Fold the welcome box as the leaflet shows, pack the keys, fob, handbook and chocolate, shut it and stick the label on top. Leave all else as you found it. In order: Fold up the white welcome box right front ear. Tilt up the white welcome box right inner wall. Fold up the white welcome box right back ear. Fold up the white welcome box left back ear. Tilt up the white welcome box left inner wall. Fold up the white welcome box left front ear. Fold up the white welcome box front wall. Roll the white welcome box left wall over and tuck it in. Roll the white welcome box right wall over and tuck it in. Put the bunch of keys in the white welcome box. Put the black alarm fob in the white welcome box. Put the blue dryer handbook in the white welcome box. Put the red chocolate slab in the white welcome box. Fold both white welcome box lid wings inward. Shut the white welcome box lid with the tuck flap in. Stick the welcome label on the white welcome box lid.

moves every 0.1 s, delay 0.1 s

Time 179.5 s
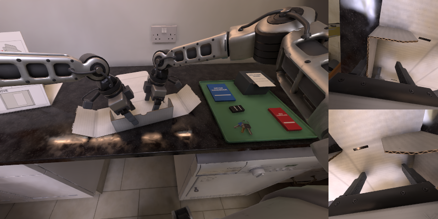C545 R483596347470595490532500405100e559518322 L471591329531595506467505594070e404517278 E485546

R507500503502500496500 L500528500
R513482507504500494494 L500520500
R515465514506500493500e504469493
R515459520506500493500
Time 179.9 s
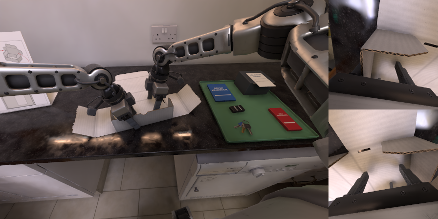C545 R486593348475596492532501405086e560515321 L471596329531595507467503594069e404521279 E485546

R512468531505500493500
R510478541504500493500
R509487547504500492500
R508495548505500492500
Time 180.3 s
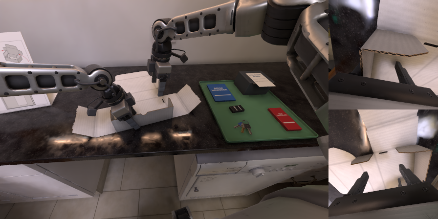C545 R492577362486599501532506406086e557507320 L471596329531595508467502594069e404521279 E485546

R506512540505501492500
R505529530504501493494
R503539518503500496500
R501539509
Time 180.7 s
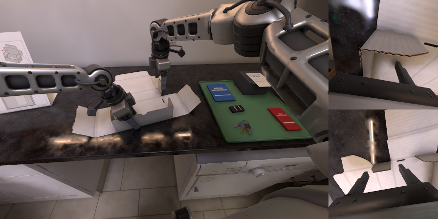C545 R494581375496600507532508406084e546514321 L471596329530595508467502594069e404521279 E485546

R501526500499500499500
R503509494498500499500
R504490489497500499500
R505479485495500499500
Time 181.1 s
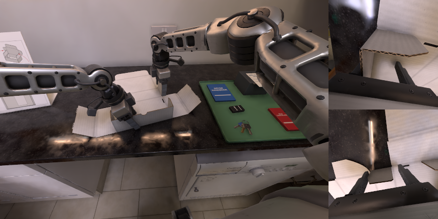C545 R495591375498600508533508406081e545518322 L471596329530595508467502594069e404521279 E485546

R507478479492500498500e509480497
R509481473490500497500
R510488469490500496500
R510495469491500497500
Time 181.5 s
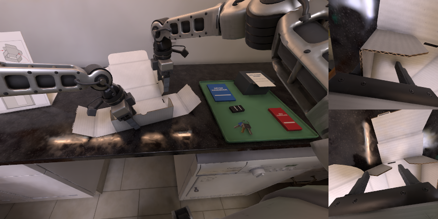C545 R498580368499600501532502405081e550510320 L471596329531595508467502594069e404520279 E485546

R510504470494499498500
R510511473498499499500
R509516477501500500500
R507519481502500501500
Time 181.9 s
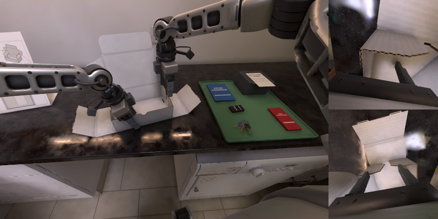C545 R502578355501600499533499406080e558504319 L471596329531595509467502594069e404521279 E485546

R505521489
R501521497
R497522496
R492521495
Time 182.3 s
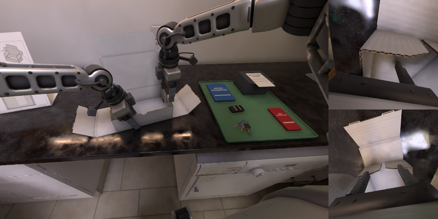C545 R503580352499600502533503405079e563503318 L471596329530595509467502594069e404521279 E485546

R493522495 L500518500494501499500
R497522497
hold
hold
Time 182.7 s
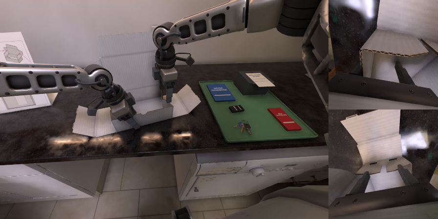C545 R500580351499600501533502406079e561503318 L471596329531595508467502594069e404521279 E485546

hold
hold
L499503498497501500500
L496487495500501501500e495485494
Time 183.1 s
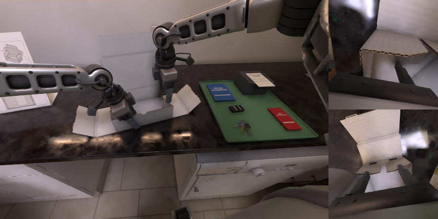C545 R500580351499600501533502406079e561503318 L471596329531595508467503594069e404521279 E485546

L487465486501500501500
L480450479501501501492
L476451483501506501500
L475458490503512501471
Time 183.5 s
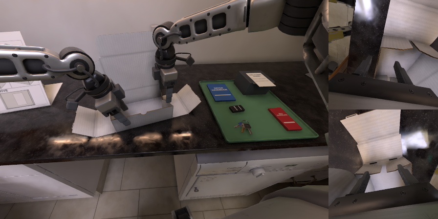C545 R500580350499600502533502406079e561503318 L465580322529595511469499595062e398512272 E485546

L468469494505521503500
L459480494507529504479
L453491494507533504500
L451499495508534504500e479510473
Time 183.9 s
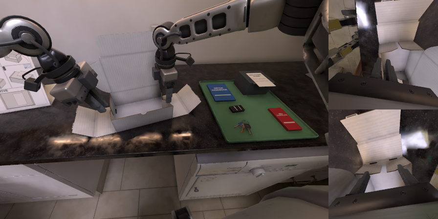C545 R500580350499600502533502406079e561503318 L452568318528595510496491599013e389509260 E485546

L451505496509534505500e482509474
L451510496509534505500
L453517498508534505500
L454523499508534505500
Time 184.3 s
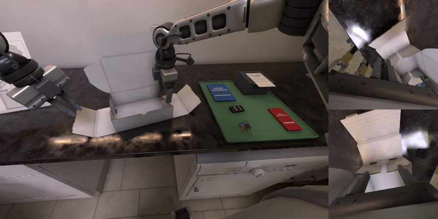C545 R500580350499600502533502406079e561503318 L432569315527596509545479587013e380514249 E485546

L456526499509534505500
L460529500509531504508
L479540502507520498500
L500547505505508492525e498517498
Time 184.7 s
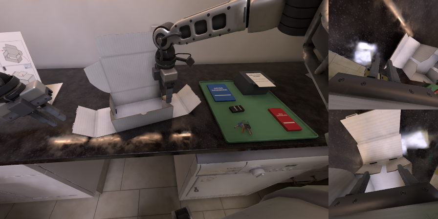C545 R500580350499600502533502406079e561503318 L412581313525596510582473550021e376521241 E485546

L519530510504503489500
L529505514506504488524
L531487516508505485500
L529480515509505482508
